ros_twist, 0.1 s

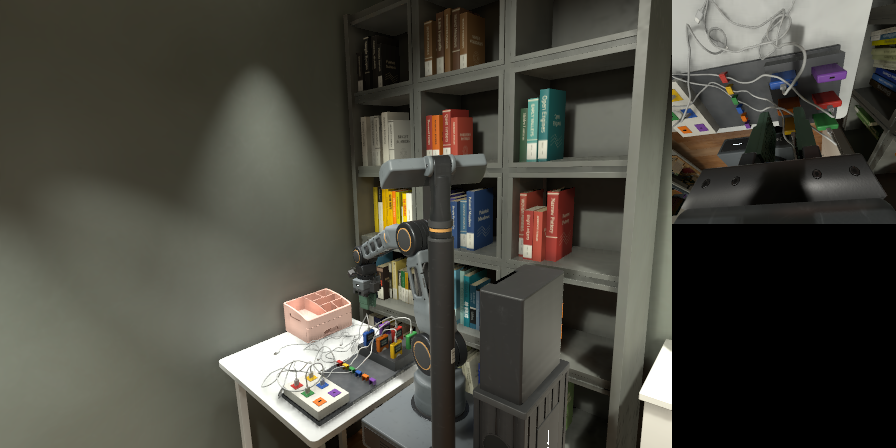R 440 -120 210, -1 0 -100, 1 -100 0, 25. Base. Camera -495 832 762, 74 -65 -18, -67 -74 -6

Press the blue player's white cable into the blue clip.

twist: {linear: {x: 0.000, y: 0.000, z: 0.000}, angular: {x: 0.00, y: 0.00, z: 0.00}}
gripper: {position: 0.025}
cmd_vel: {linear: {x: 0.000, y: 0.000}, angular: {z: 0.00}}
